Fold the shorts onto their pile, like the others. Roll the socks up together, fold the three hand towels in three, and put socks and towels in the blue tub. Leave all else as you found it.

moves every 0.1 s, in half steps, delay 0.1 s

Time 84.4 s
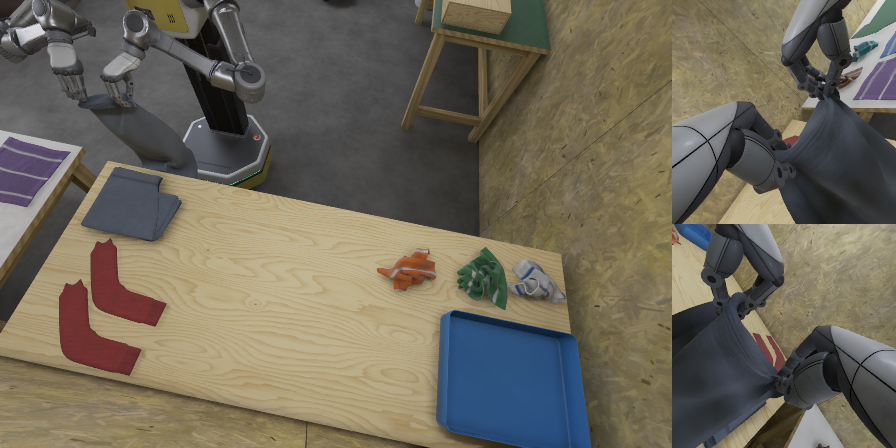C565 R312706449494594465535469412000t519554630i520567636m506557637r489553631e229705507 L346707445494594465559531574001t516463634i526446636m505446637r489449632e445698470

R495558461t503529481 L492558460t507454475
R491548447500500500500t503529481 L491548447t507454475
R488538437t503529481 L489536439t507454475e500510504
R488530433t503529481 L488528433t507454475
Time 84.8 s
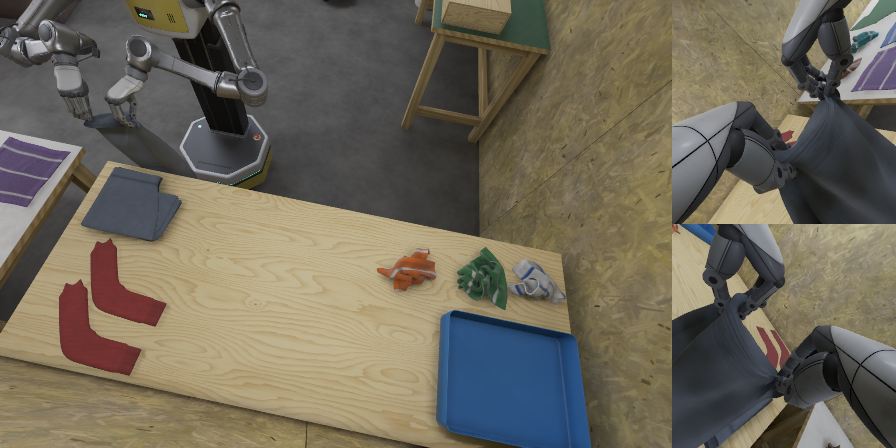C565 R310719440494594467535471411000t519554630i520567636m506557637r489553631e229712511 L344719436494594467559530575001t516463634i526446636m505446637r489449632e446707474

R487526431t503529481 L487524431t507454475
R485524430t503529481e509500491 L487526431t507454475
R486524429t503529481e512498488 L487524431t507454475
R487524431t503529481e516500486 L487522431t507454475
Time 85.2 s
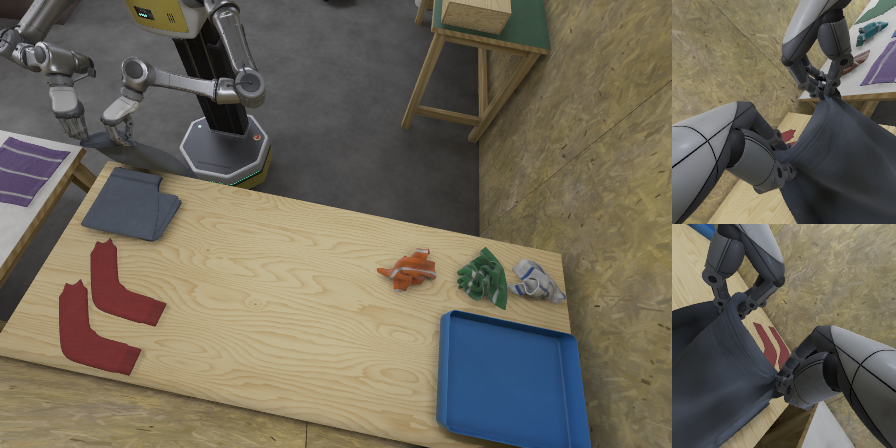C565 R307726422494594467535471411000t519554630i520567636m506557637r489553631e232713510 L341726419494594467559530575001t516463634i526446636m505446637r489449632e443708473

R487524431t503529481e519502484 L489522430t507454475
R487522431t503529481e522500481 L487524431t507454475
R486522429t503529481e525498477 L487522431t507454475
R486520429t503529481 L486518429t507454475
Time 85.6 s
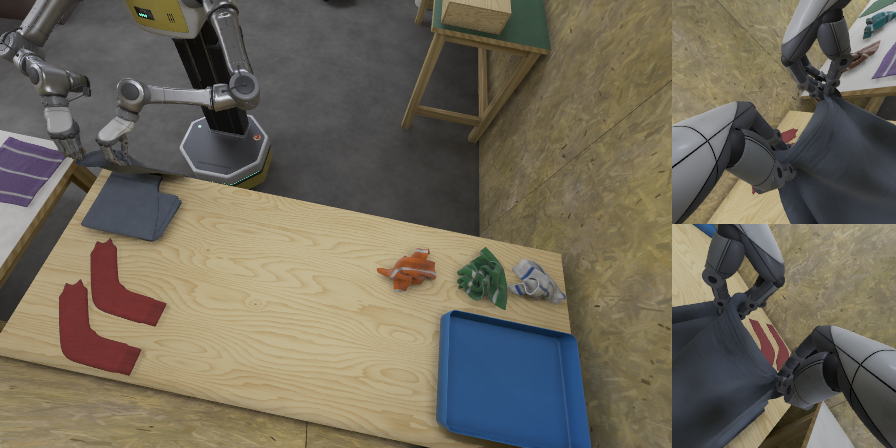C565 R305732409494594467535471411000t519554630i520567636m506557637r489553631e235713507 L339732405495594467559529575001t516463634i526446636m505446637r489449632e439709472

R486518429t503529481 L486516427t507454475
R488516428t503529481 L488516428t507454475
R487516426t503529481 L488516428t507454475
R487516426t503529481 L486514427t507454475e452488483
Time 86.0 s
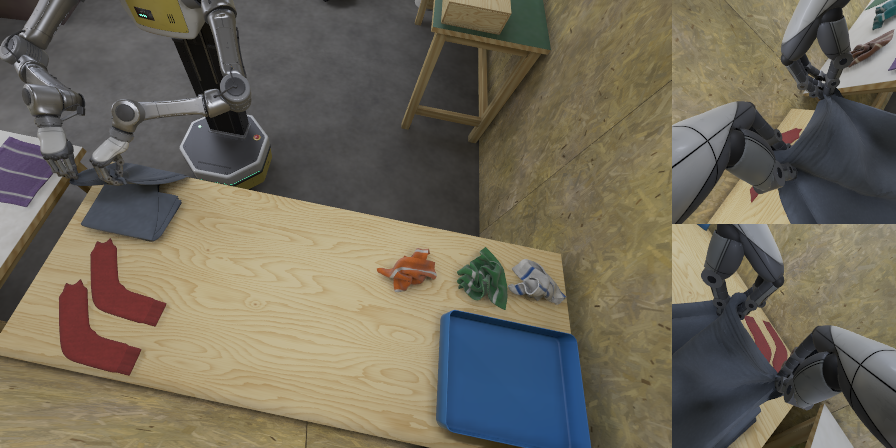C565 R302737393494594467535471411000t519554630i520567636m506557637r489553631e241712502 L336737390495594467559530575001t516463634i526446636m505446637r489449632e432709469

R486512429t503529481 L486512429t507454475
R488508442t503529481 L488506442t507454475
R493504457t503529481 L493504457t507454475
R499498478t503529481 L496498478t507454475
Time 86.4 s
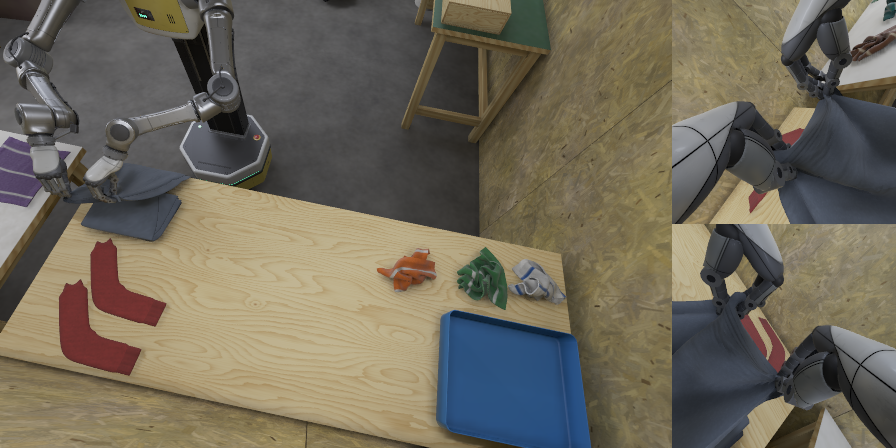C565 R299741379494594467535471411000t519554630i520567636m506557637r489553631e248709496 L333741376494594467559530575001t516463634i526446636m505446637r489449632e423706466

R499494494t503529481 Lt507454475
Rt503529481 Lt507454475
Rt503529481 Lt507454475
Rt503529481 L500496500t507454475
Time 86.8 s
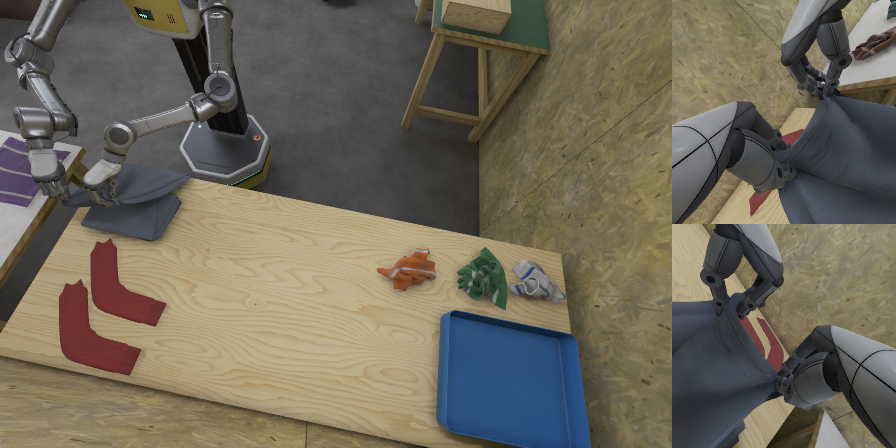C565 R299741377494594466535471411000t519554630i520567636m506557637r489553631e251709494 L333741374494594467559530575001t516463634i526446636m505446637r489449632e420706465

Rt503529481 Lt507454475
Rt503529481 Lt507454475
R502498504t503529481 Lt507454475
Rt503529481 Lt507454475
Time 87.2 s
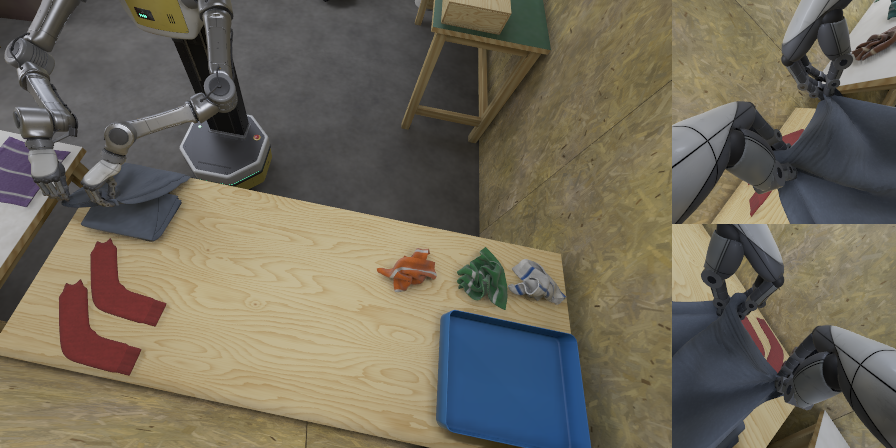C565 R299741377494594466535470411000t519554630i520567636m506557637r489553631e251709494 L333741373494594467559530575001t516463634i526446636m505446637r489449632e420706465

Rt503529481 Lt507454475
Rt503529481 Lt507454475
Rt503529481 Lt507454475
Rt503529481 Lt507454475
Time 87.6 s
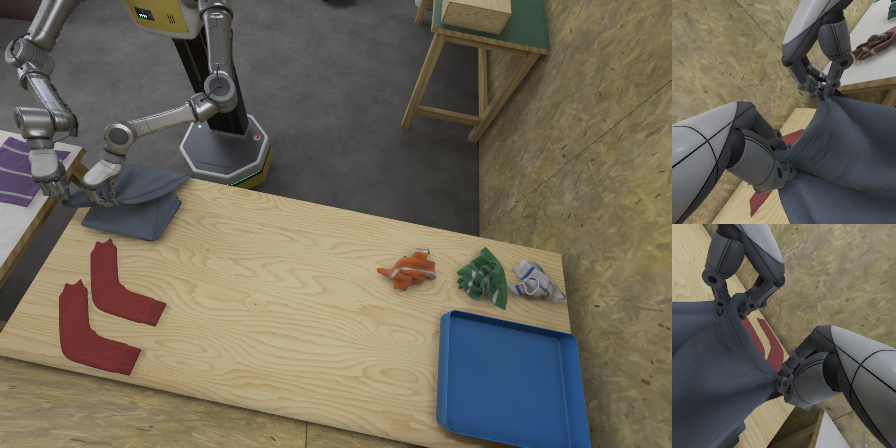C565 R299741377494594466535470411000t519554630i520567636m506557637r489553631e251709494 L333741373494594467559530575001t516463634i526446636m505446637r489449632e420706465

Rt503529481 Lt507454475
Rt503529481 Lt507454475
Rt503529481 Lt507454475
Rt503529481 Lt507454475
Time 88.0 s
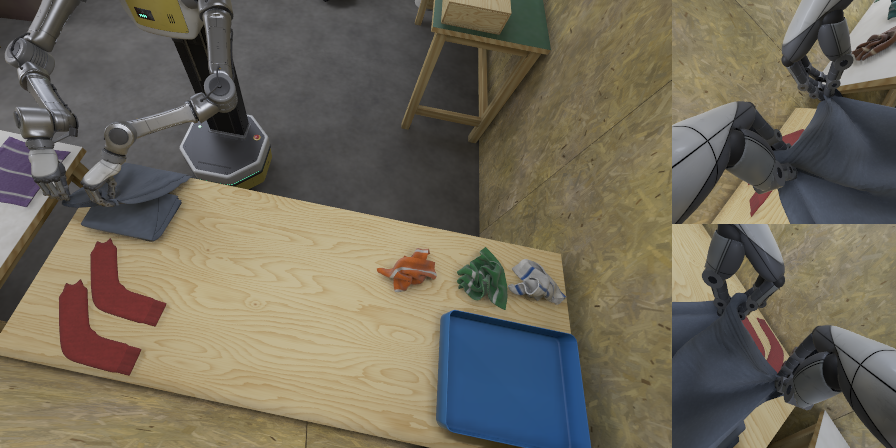C565 R299741377494594466535470411000t519554630i520567636m506557637r489553631e251709494 L333741373494594467559530575001t516463634i526446636m505446637r489449632e420706465

Rt503529481 Lt507454475
Rt503529481 Lt507454475
Rt503529481 Lt507454475
Rt503529481 Lt507454475
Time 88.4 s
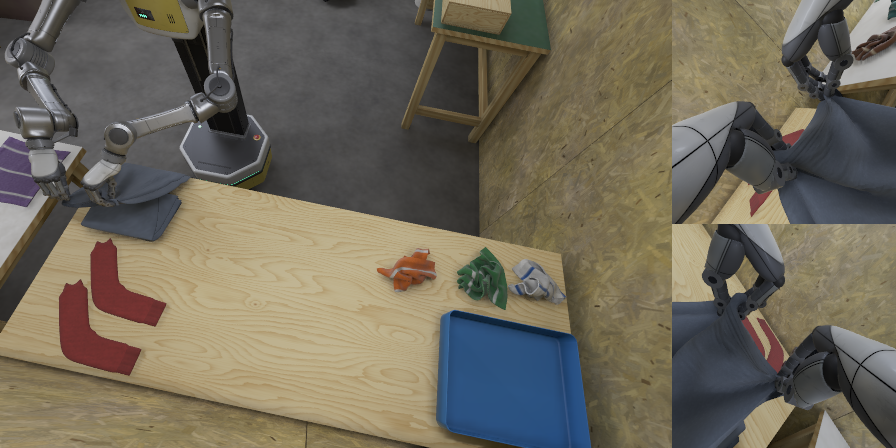C565 R299741377494594466535470411000t519554630i520567636m506557637r489553631e251709494 L333741373494594467559530575001t516463634i526446636m505446637r489449632e420706465

Rt503529481 Lt507454475
Rt503529481 Lt507454475
Rt503529481 Lt507454475
Rt503529481 Lt507454475
